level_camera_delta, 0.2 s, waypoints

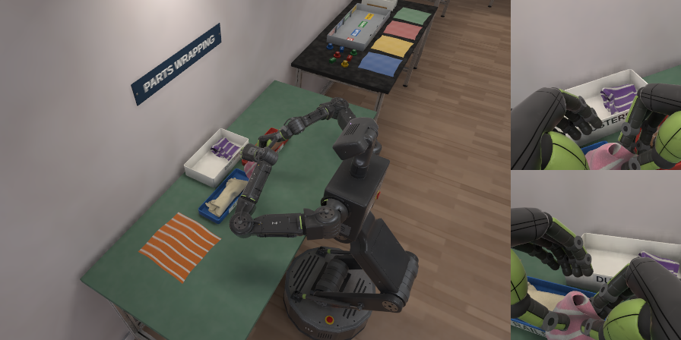R 7 1212 1229, -37 79 -50, -84 -6 53, 0, tips 15 37 125, 21 52 126, 4 53 127, -13 47 122, -28 49 109. L -18 1186 1211, 12 87 48, 83 17 -52, 51, tips 15 -14 124, 21 -79 126, 4 -80 126, -12 -80 122, -27 -82 109. Base. Camera 1407, -1 73 69, 100 1 0

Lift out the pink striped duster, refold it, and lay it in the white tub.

R500500501500500500501t502522491i498486495m500493496r500500500l500501500 L498493497500500499501t500500500i500499500m500500499r500500500l500500500 B500500500
